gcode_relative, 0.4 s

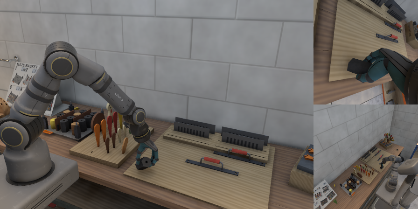R 339 -281 66, -26 22 -94, 67 -66 -33, 36, tips 12 14 104, 17 63 105, 3 61 105. Base. Camera -413 -676 657, 84 38 -38, 42 -91 1

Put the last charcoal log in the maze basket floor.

G91 G1 X3.6 Y0.2 Z4.1 A-9.8 B9.6 C-11.1 S20.8
